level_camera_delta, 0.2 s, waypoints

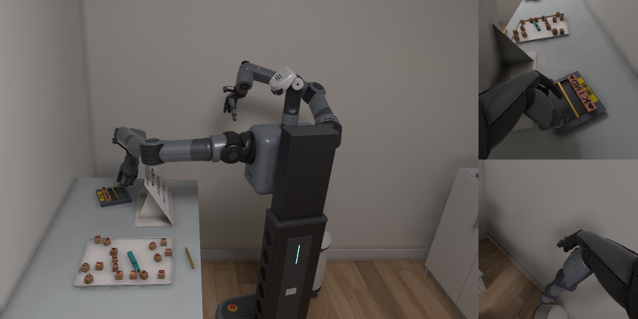R 12 628 1856, 0 100 0, -32 0 95, 96, tips 17 -13 122, 29 106 123, 6 107 125, -18 107 121. L -461 905 1588, -45 89 5, -40 -25 88, 20, tips 17 -21 123, 26 -71 125, 6 -44 75, -13 -40 67. Base. Camera 959, 4 42 91, 100 -8 0

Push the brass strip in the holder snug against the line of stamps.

L500505501501498499499t500500500i500500500m500500500r500500500 B500500500
